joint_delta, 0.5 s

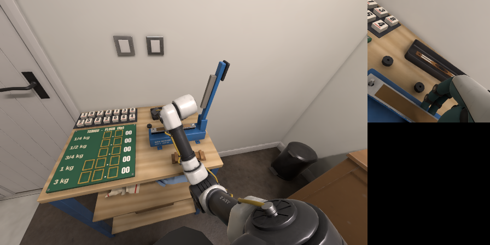R joints 32 11 113 -1 -104 18, 530 -312 86, 2 1 -100, 94 -35 1, 25, tips 15 25 125, 24 66 126, 7 66 126, -10 41 59, -22 40 54. Torso joints 270. Base. Head -35 37. Camera 112 -53 555, 59 -45 -67, -56 -82 5

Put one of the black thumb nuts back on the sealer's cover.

R516501523497470495535t500483500i500519500m500518500r500499506l500500503 B500500500
